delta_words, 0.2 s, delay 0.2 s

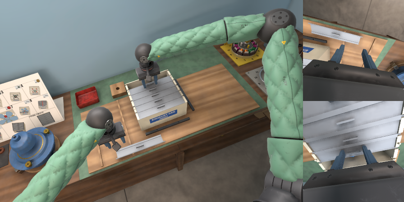R -93 740 644, 0 100 0, -94 0 -34, 54. L -238 728 310, 0 100 0, -94 0 -34, 54. Base. Camera 879, -9 81 58, 99 11 0

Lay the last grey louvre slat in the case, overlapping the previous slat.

R right 4 up 33 away 1 tipaway 0 L right 36 down 23 away 13 tipnear 1 tipleft 1 B500500500
